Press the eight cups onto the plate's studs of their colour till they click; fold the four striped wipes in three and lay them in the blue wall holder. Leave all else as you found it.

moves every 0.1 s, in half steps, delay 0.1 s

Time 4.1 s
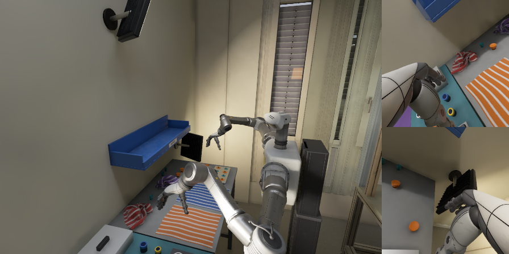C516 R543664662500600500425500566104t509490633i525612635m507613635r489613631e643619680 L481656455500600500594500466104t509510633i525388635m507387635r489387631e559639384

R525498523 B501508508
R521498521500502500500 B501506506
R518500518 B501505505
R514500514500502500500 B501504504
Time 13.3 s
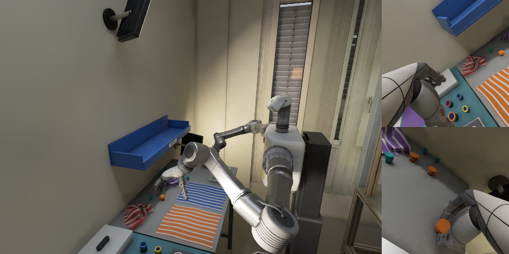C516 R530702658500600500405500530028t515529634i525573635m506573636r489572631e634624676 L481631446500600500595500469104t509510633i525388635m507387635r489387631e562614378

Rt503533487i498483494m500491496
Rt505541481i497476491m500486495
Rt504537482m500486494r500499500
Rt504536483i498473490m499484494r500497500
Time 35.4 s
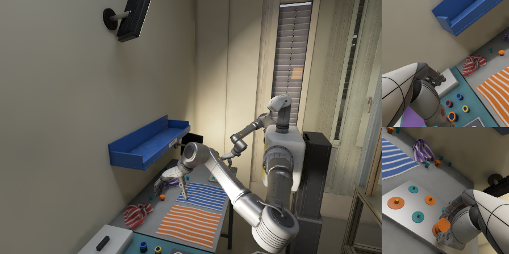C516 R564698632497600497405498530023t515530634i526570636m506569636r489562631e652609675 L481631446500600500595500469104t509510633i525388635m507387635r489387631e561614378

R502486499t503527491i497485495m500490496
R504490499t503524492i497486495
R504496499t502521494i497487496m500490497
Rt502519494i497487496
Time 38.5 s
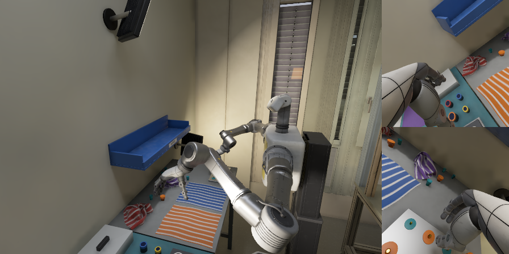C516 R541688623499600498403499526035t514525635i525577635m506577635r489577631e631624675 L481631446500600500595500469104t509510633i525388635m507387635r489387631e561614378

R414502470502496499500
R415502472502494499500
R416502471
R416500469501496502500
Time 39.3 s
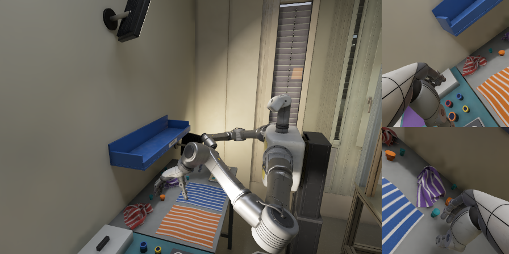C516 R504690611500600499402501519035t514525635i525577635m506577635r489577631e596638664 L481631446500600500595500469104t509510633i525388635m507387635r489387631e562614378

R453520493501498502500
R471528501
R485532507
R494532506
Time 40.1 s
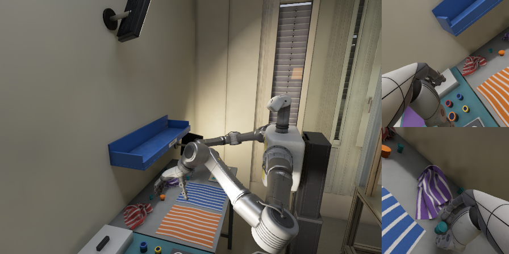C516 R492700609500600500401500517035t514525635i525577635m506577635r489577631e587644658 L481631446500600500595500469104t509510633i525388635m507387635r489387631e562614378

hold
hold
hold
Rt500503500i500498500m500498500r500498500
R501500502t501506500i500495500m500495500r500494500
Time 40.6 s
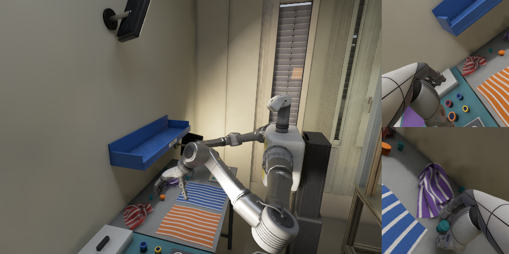C516 R492702609500600500402500517035t514525635i525577635m506577635r489577631e588646657 L481631446500600500595500469104t509510633i525388635m507387635r489387631e562614378

Rt501509500i500492500m500492500r500491500
Rt502510500i500490500m500490500r500490500
R503498501502500499500i500489500m500489500r500494500
Rt500502500i500497500m500495500r500494500
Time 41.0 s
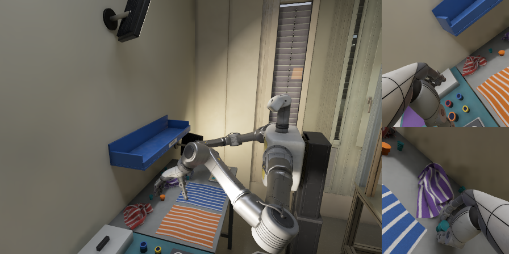C516 R492702609500600500401500517019t516534635i525569636m506569635r489568632e588646657 L481631446500600500595500469104t509510633i525388635m507387635r489387631e562614378

R503498501500500500500t501510497i499496498m500499499
Rt503528489i498488495m500496497
Rt505541480i497479491m499490494
Rt505541478i497475489m499487493
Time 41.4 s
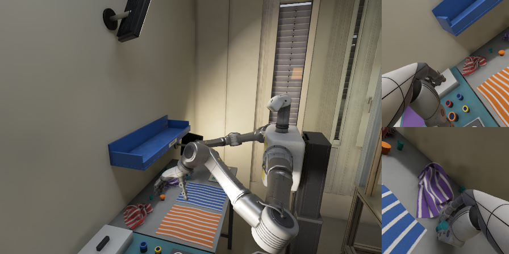C516 R492702609500600500401500517014t516537634i525566636m507567636r489562632e588645657 L481631446500600500595500469104t509510633i525388635m507387635r489387631e562614378

Rt505539479i496473488m499485493r500499500
Rt504536481r500498500
Rt503532483i488472487m500489496
Rt502526486m500498500r500498500
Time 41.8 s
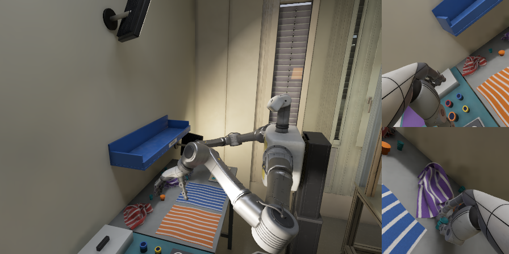C516 R492702609500600500402500517000t519549630i534566636m505555630r489561632e588645657 L481631446500600500595500469104t509510633i525388635m507387635r489387631e562614378

Rt501518492i490478492m500500501
Rt500506497i499491497m500501500r500501500
Rt500500499i504498499m500502500
Ri503498499m500502500r500502500
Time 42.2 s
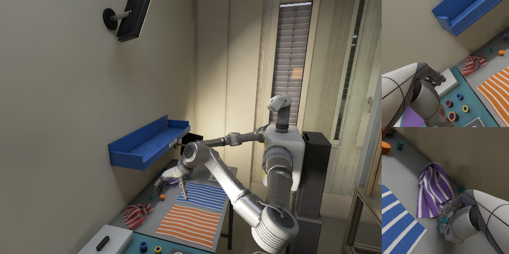C516 R492702609500600500402500517000t518548631i530570637m505553630r489559632e588645657 L481631446500600500595500469104t509510633i525388635m507387635r489387631e562614378

Rt500499500i501498499m500502500r500502500
Ri500498499m500503500r500502500
Rt499497500i499500499m500505501r500504500
Rt498490501i498502499m501512503r500509500
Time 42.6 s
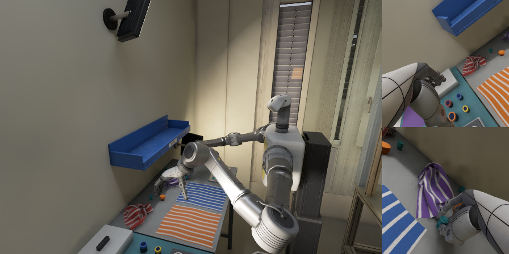C516 R492702609500600500402500517001t518546631i534571636m505555629r489562632e588645657 L481631446500600500595500469104t509510633i525388635m507387635r489387631e562614378

Rt497481503i493505499m501519505r500511500
Rt497485503i490503499m502521505r500509500
Ri490498498m502519504
Ri491491498m503516504
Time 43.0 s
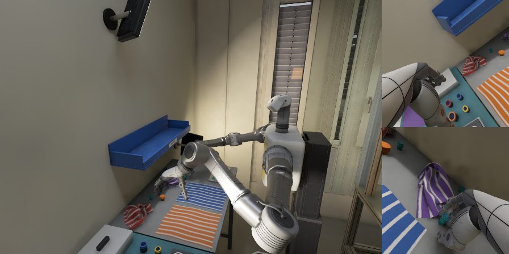C516 R492702609500600500402500517030t515530633i531583636m505570633r489573632e588645657 L481631446500600500595500469104t509510633i525388635m507387635r489387631e562614378

Rt500499500i491486497m503514503
Ri491483497
Ri492481497m504512503
Ri493478496m504512503
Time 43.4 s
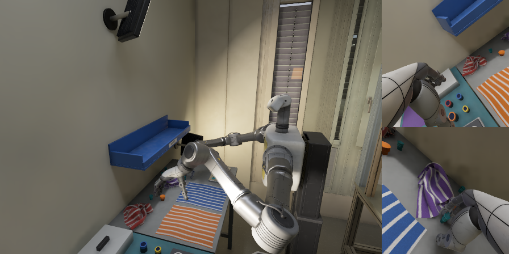C516 R492702609500600500402500517037t515528634i527586636m504575634r489575632e588645657 L481631446500600500595500469104t509510633i525388635m507387635r489387631e562614378

Ri494476496m506512503
Ri494475495
Ri494474495m507513504
Ri494473494m506514504
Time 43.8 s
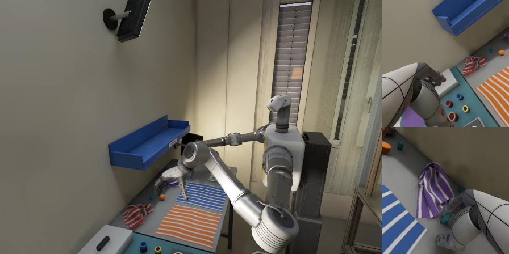C516 R492702609500600500402500517034t515528634i526583636m504574634r489575632e588645657 L481631446500600500595500469104t509510633i525388635m507387635r489387631e562614378

Ri494472493m506515504
Ri495472493
Ri495472492m507518504
Ri495471491
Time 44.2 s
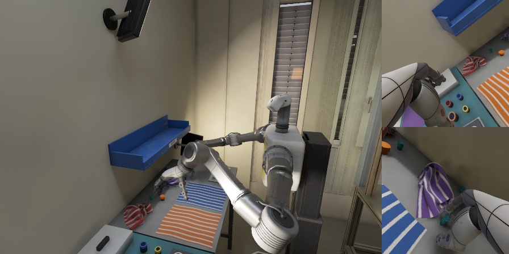C516 R492702609500600500402500517032t515528634i526580636m505571634r489575632e588645657 L481631446500600500595500469104t509510633i525388635m507387635r489387631e562614378

Rm508517503
Ri500504502m501497499
Ri503519506m496487497
Ri504519506m495487497
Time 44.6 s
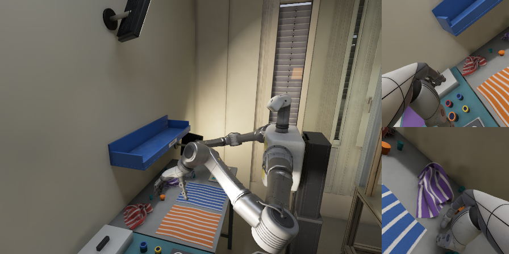C516 R492702609500600500402500517027t515528634i521554629m511588638r489575632e588645657 L481631446500600500595500469104t509510633i525388635m507387635r489387631e562614378

Ri503512503m497492498
hold
hold
hold
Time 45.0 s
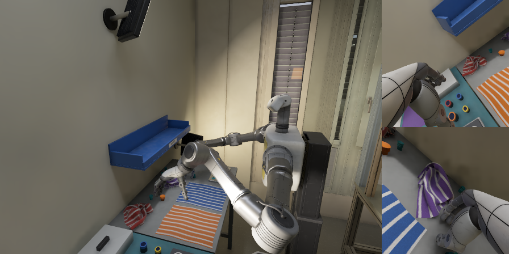C516 R492702609500600500402500517031t515528634i525574635m506574635r489575632e588645657 L481631446500600500595500469104t509510633i525388635m507387635r489387631e562614378

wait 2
R503488501t500497500i500502500m500502500r500502500
R503476501t499494500i500506500m500506500r500506500
R503462501t499492500i500508500m500508500r500508500
R497456503
R482456515501506502500
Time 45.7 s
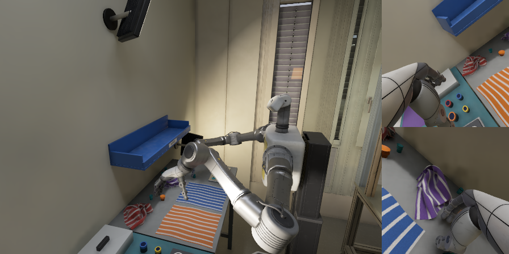C516 R492698609500600500402500517041t514522634i525580635m507580635r489580632e587643658 L481631446500600500595500469104t509510633i525388635m507387635r489387631e562614378

R465466529501510504500
R450476538501514508500
R441488543501516508500
R446500539503514508500e474510479
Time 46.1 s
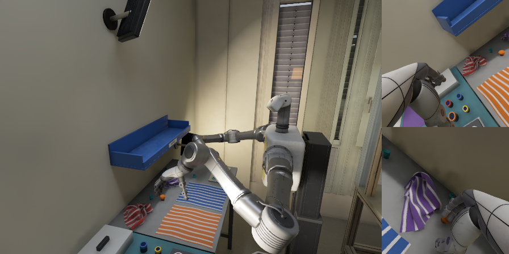C516 R485691614497600501403497523047t513519634i525583635m507583635r489583632e584640658 L481631446500600500595500469104t509510633i525388635m507387635r489387631e562614378

R455510530502510506500e478514480
R471522520
R480528511
R489532506
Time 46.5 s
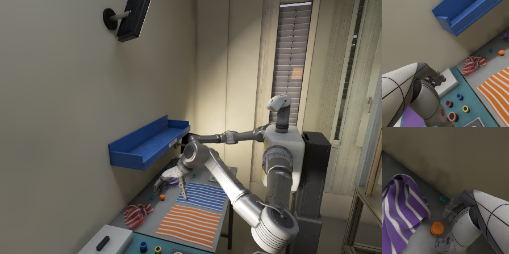C516 R475693620495600501405494530047t513519634i525583635m507583635r489583632e579641654 L481631446500600500595500469104t509510633i525388635m507387635r489387631e562614378

R497530503
R501526502
R503522501
R503516501
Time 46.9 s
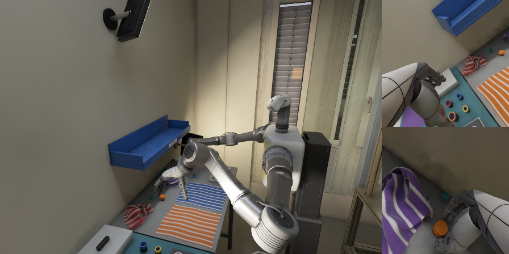C516 R473699621494600502405494530047t513519634i525583635m507583635r489583632e579644652 L481631446500600500595500469104t509510633i525388635m507387635r489387631e562614378

R503510501
hold
hold
hold
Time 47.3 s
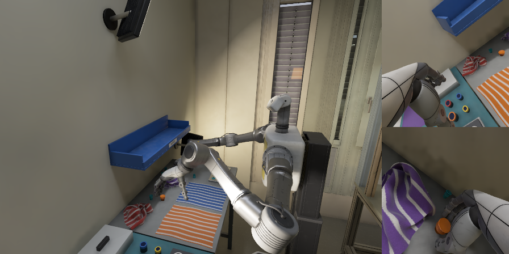C516 R473702621494600502405494530047t513519634i525583635m507583635r489583632e579645652 L481631446500600500595500469104t509510633i525388635m507387635r489387631e562614378

R502498499501502502500t501504500i500496500m500497500r500496500
Rt501507500i500493500m500493500r500492500
Rt502510500i500490500m500490500r500490500
Rt502510501i500490500m500489500r500489500
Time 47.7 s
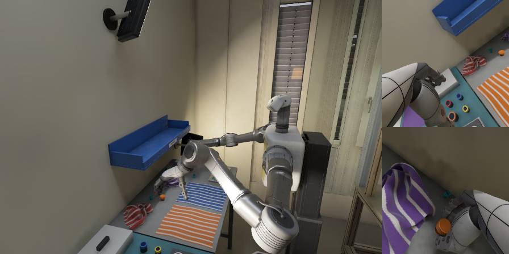C516 R473702621493600502405493531037t514524634i525577636m506578635r489577632e579645652 L481631446500600500595500469104t509510633i525388635m507387635r489387631e562614378

Rt501508501i500495500m500495500r500494500
Rt500499500i500499500m500499500r500495500
R504500501t501515495i499491497m500496498
Rt503532487i498481493m500491496
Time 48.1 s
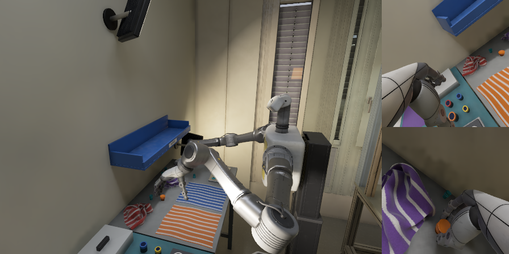C516 R473702621493600502405493531028t515528635i525572636m507572636r489569632e579645652 L481631446500600500595500469104t509510633i525388635m507387635r489387631e562614378

Rt505542480i497475490m499487495
Rt505539481m499487495
Rt504535484i497475491m500486495r500498500
Rt502525490i498479493m500488496
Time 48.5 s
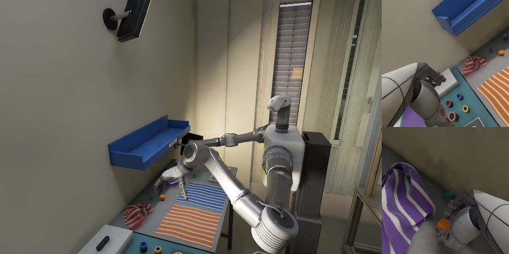C516 R473702621493600502405493531018t516537632i524571635m506571635r489567632e579645652 L481631446500600500595500469104t509510633i525388635m507387635r489387631e562614378

Rt501522492i499481493
Rt501522492i499483494m500490497
Rt500522492i498485495m500491497
Rt500521493i498487496
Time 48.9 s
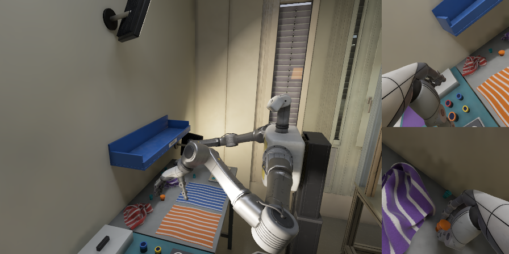C516 R473702621493600502405493531016t516536632i525567634m506569635r489566632e579645652 L481631446500600500595500469104t509510633i525388635m507387635r489387631e562614378

R503492501t500519493i498488496m500492497
R503482501t500518494
R511468501t499517494i498489496m500493497
R522454497t499516495
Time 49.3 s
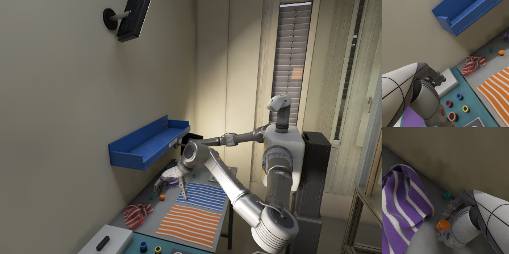C516 R473700621493600502405493531017t516535633i525567635m506569635r489566632e579644652 L481631446500600500595500469104t509510633i525388635m507387635r489387631e562614378

R543450496t499516495i499490497
R565458499t499519493i499489496m500492497e540488531
R581468502t500523491i498487496m500491497
R588474504t500526489i498486495m500490496
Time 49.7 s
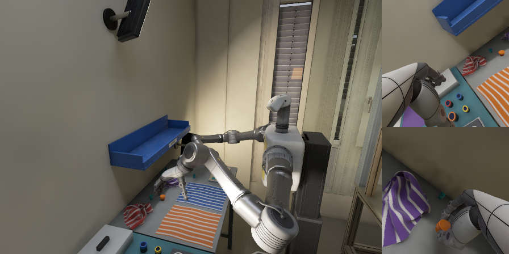C516 R483691620493600502405492531017t516535633i525566634m506569635r489566632e584641657 L481631446501600500595500469104t509510633i525388635m507387635r489387631e562614378

R590480504t501529487i498484494m500489495
R592488503t501530488i497481493m500486495r500499500
R592494503499500496500t500528488r500497500
R592498503498500494500t500527489i497482494e561488526
